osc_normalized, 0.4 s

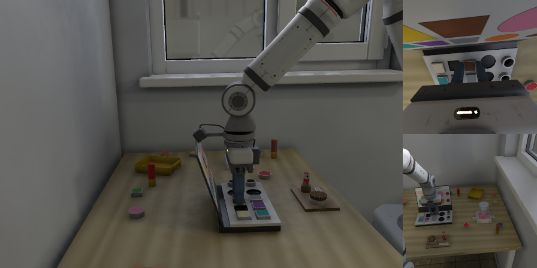R 499 -20 38, 0 0 -100, 13 -99 0, 27. Base. Camera 507 719 377, 10 -96 -25, -100 -9 -2

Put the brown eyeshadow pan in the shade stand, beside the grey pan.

[0.001, -0.003, -0.019, 0.000, 0.000, 0.000, 0.22, 0.000, 0.000, 0.000]
